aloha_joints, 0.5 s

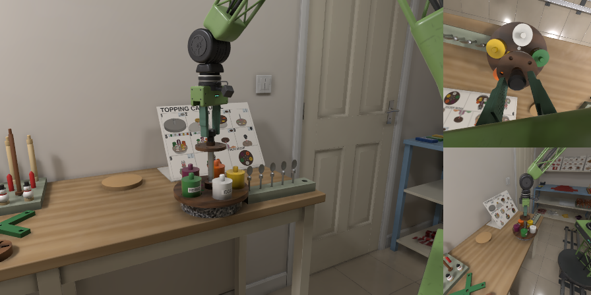R joints -5 23 113 0 44 1, 725 56 214, 0 0 -100, -6 100 0, 40. Torso joints 611. Base. Camera 154 669 376, 64 -74 -23, -76 -65 0
[-0.083, 0.408, 1.972, 0.004, 0.763, 0.025, 0.38, 0.611, 0.000, 0.000, 0.000]

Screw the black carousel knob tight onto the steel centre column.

[-0.084, 0.407, 1.976, 0.001, 0.754, -0.780, 0.38, 0.611, 0.000, 0.000, 0.000]
